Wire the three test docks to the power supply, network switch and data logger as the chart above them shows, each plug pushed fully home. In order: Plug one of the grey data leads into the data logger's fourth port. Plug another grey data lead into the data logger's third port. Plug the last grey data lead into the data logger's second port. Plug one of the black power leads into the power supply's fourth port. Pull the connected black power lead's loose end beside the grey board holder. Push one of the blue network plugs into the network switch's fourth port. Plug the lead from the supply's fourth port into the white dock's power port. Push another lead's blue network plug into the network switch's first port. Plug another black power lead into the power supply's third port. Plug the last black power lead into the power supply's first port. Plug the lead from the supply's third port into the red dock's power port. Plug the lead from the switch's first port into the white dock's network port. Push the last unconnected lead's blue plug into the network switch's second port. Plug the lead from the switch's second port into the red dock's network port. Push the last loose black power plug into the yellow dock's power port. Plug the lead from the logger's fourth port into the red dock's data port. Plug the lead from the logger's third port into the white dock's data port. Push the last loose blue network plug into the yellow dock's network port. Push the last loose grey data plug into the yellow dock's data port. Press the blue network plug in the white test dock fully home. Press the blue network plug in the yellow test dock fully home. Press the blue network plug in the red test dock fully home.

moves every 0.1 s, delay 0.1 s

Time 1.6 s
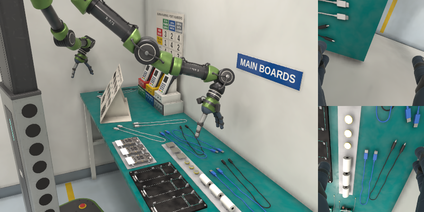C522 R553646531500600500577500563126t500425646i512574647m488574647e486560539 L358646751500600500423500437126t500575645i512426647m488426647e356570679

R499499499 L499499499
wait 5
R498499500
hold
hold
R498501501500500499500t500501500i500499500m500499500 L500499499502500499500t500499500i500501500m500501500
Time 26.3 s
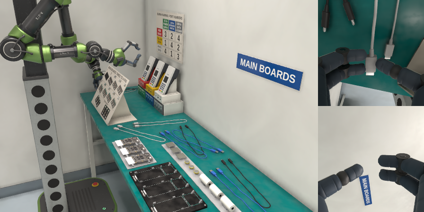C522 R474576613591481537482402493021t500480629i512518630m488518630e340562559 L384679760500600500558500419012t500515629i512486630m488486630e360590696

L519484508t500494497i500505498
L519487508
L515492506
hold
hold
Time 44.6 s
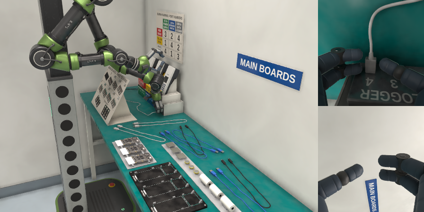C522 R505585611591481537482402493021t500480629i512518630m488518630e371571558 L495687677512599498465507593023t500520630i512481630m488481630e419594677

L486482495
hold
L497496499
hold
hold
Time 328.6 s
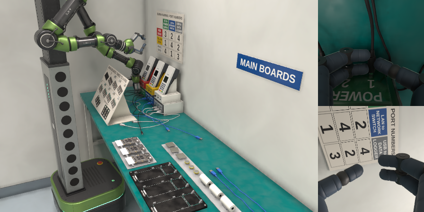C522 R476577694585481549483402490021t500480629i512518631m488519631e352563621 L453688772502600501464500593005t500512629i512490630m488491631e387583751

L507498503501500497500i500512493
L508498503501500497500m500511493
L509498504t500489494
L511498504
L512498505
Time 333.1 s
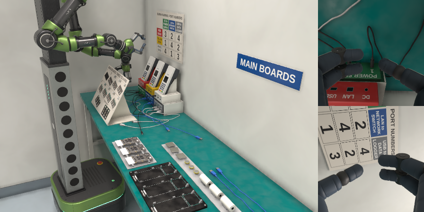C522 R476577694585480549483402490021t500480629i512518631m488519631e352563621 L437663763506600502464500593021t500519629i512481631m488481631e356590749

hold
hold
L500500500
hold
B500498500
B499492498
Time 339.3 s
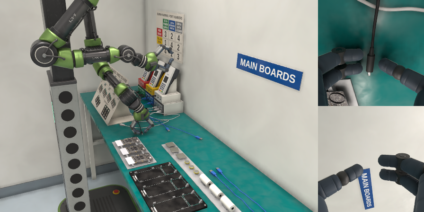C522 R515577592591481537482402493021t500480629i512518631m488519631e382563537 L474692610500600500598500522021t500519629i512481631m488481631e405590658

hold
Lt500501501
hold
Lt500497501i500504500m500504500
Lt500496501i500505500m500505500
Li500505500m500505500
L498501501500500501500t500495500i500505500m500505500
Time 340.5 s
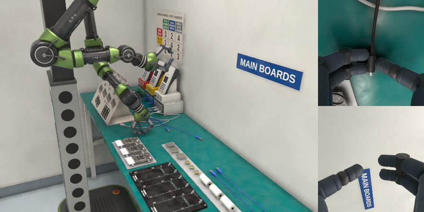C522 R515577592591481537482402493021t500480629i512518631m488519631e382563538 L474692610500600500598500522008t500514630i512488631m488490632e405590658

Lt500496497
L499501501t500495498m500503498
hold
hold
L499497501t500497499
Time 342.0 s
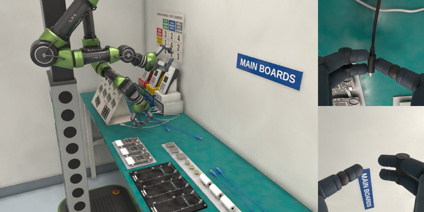C522 R515577593591481537482402493021t500480629i512518631m488519631e382563538 L474680611500600500598500522007t500513629i512489630m488489631e400591663

hold
L500500500
hold
L502494508500496500500t500496498i500504498m500504498
L506484523501490500500
L510475540501483500500
L511471552501479500500
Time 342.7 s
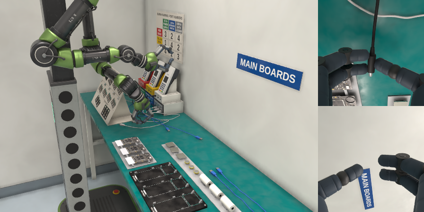C522 R515577592591481537482402493021t500480629i512518631m488519631e382563538 L475676614500600500596500528006t500513629i512489630m488489631e399591664

L511471560501477500500
L509473564502477501500
L506476566502477501500
L502479567502477501500
L499482568502478501500
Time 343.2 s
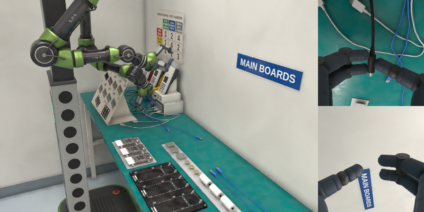C522 R515577593591481537482402493021t500480629i512518631m488519631e382563538 L479665640498600501582501557006t500513629i512489630m488489631e392590668

L496484569502478501500
L493487569502479501500
L490489570502479501500
L488492570502479501500
L486493570502479501500
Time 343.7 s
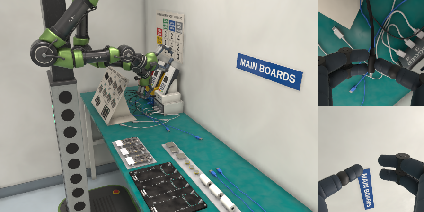C522 R515577593591481537482402493021t500480629i512518631m488519631e382563538 L476659668496600501560502580006t500513629i512489630m488489631e384589667

L484496569502480501500
L482497568502480501500
L480500568502481501500
L479501568502481501500
L478503568502481501500
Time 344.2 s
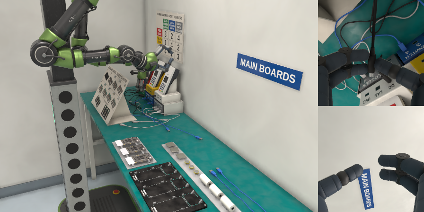C522 R515577593591481537482402493021t500480629i512518631m488519631e382563538 L469657697495600500535501594006t500513629i512489630m488489631e382589661

L477504567502481501500
L476505567502481501500
L475507566502482502500
L475509566501482502500
L475510566501482502500
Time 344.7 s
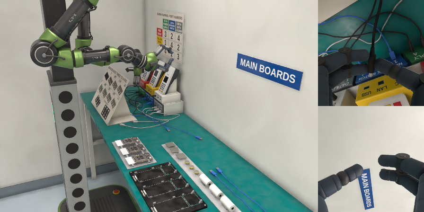C522 R515577593591481537482402493021t500480629i512518631m488519631e382563538 L460659722494600500511501599006t500513629i512489630m488489631e390590659

L476511567501482501500
L477512567501481502500
L481514566501481502500
L486515564501481502500
L495515557501482501500
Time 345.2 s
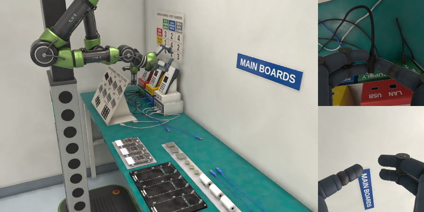C522 R515577593591481537482402493021t500480629i512518631m488519631e382563538 L449665752492600497481501598006t500513629i512489630m488489631e402590669

L507513547501484501500
L512509532501488501500
L510504517501493501500
hold
hold
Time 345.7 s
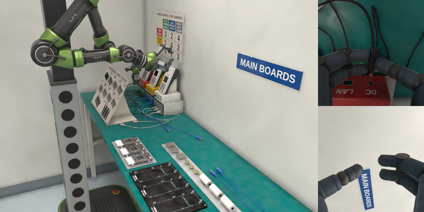C522 R515577593591481537482402493021t500480629i512518631m488519631e382563538 L451669768491600496463501593006t500513629i512489630m488489631e414587686

hold
hold
hold
hold
L504499502499500502500
L507499503498499504500
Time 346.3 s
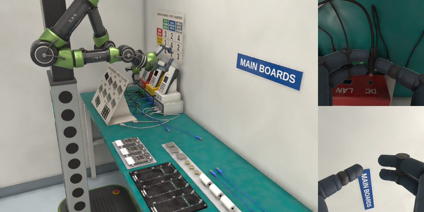C522 R515577593591481537482402493021t500480629i512518631m488519631e382563538 L451669768491600496463500593006t500513629i512489630m488489631e415587687

L509498504
L508499503
L506499502
L504499501
hold
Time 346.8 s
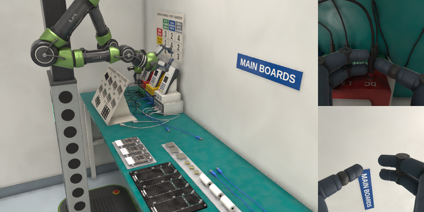C522 R515577593591481537482402493021t500480629i512518631m488519631e382563538 L454669769487599494462501593006t500513629i512489630m488489631e418585691

hold
hold
hold
L503499501501503498500t500495497m500505496
L505498502502505495500t500491495i500507497m500508495
L506498502502506493500t500487492i500510495m500511493
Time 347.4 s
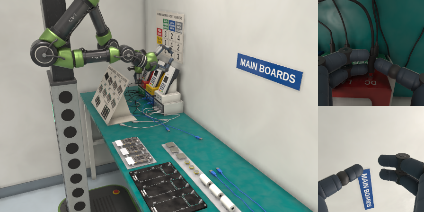C522 R515577593591481537482402493021t500480629i512518631m488519631e382563537 L454669769488599494463501593006t500513629i512489630m488489631e419584691

L507497503502506493500
L508497503502505495500
L510497504i500510495
L511497504
L512497504
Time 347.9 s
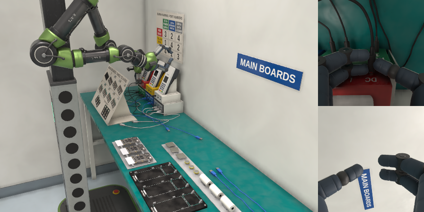C522 R514577593591480537482402493021t500480629i512518631m488519631e382563537 L455669770495600497470501595005t500512628i512490630m488490630e416586689

L512497504
hold
hold
hold
hold
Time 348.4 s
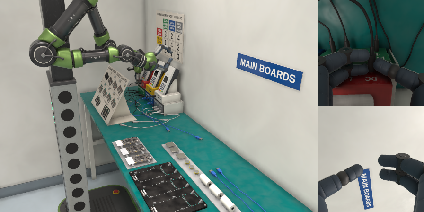C522 R514577593591480537482402493021t500480629i512518631m488519631e382563537 L456669770495600497470501596005t500512628i512490630m488490630e416585689

L512497503
L513497503
L514497503
hold
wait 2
L508497501t500493496i500506497m500505497
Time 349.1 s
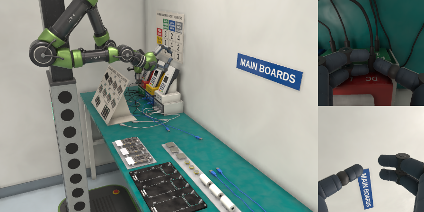C522 R514577593591480537482402493021t500480629i512518631m488519631e382563537 L456669770495600497470501596004t500512628i512489630m488491630e417585689

L502497499501499499500t500499500i500501500m500501500
L500498499502498496500t500502500i500499500m500498500
L499500499503497492500t500502500i500497500m500497500
L499501499504496489500t500503499i500496499m500495499
L499501500504495488500i500496500
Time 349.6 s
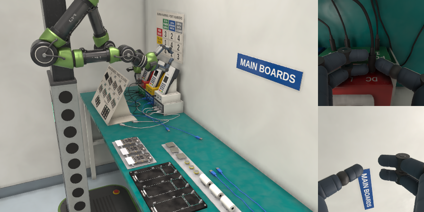C522 R515577593591481536482402493021t500480629i512518631m488519631e382563538 L456669770501600499469501595009t500514629i512488631m488490630e414587687

L499501500503496491500t500503500m500495500
Lt500501500
Lm500497501
Lt500499500
hold
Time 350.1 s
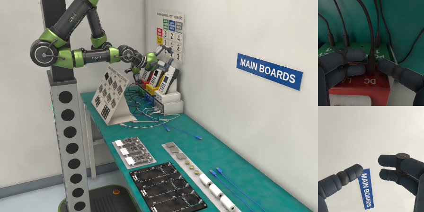C522 R515577593591481537482402493021t500480629i512518631m488519631e382563538 L455670770510599503465501594015t500517628i512484631m488485630e411588683

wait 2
L499499499
L499499498
Lm500501500
L499499499i500499500m500499500
Lt500501501
hold
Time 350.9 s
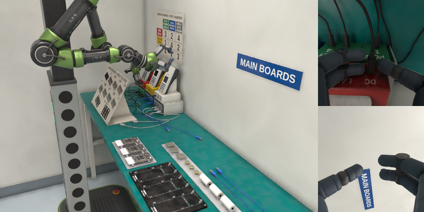C522 R515577593591481537482402493021t500480629i512518631m488519631e382563537 L455670770510599503465501594014t500516628i512484631m488485630e411588683

hold
Lt500496500i500504500m500504500
Lt500495500i500505500
Li500505500m500505500
Lt500495500i500505500m500505500
Lt500501500i500502500m500502500
Lt500495497i500504498m500503498
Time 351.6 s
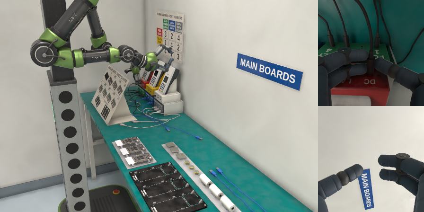C522 R515577593591481537482402493021t500480629i512518631m488519631e382563538 L455670770510599503465501594008t500513630i512488631m488488631e411588683

Lt500490493i500507495m500507496
Lt500486490i500510493m500509494
hold
L502498500t500488492i500510495m500510495
L504497502t500489493
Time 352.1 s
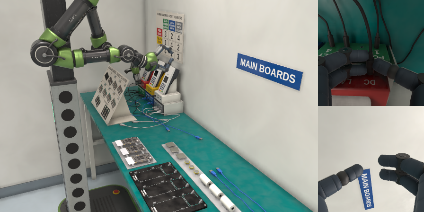C522 R515577593591481537482402493021t500480629i512518631m488519631e382563538 L455670770510599503465501594004t500510627i512489630m488489630e411588683

L506496503
L507497504
L509497504
L510498505
hold
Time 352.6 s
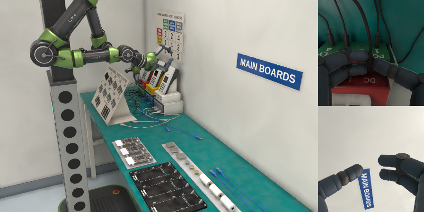C522 R514577593591480537482402493021t500480629i512518631m488519631e382563537 L455670770510600502465501594004t500510627i512489630m488489630e411588684

L509497505
hold
hold
L504498502
L500499499
L498499499
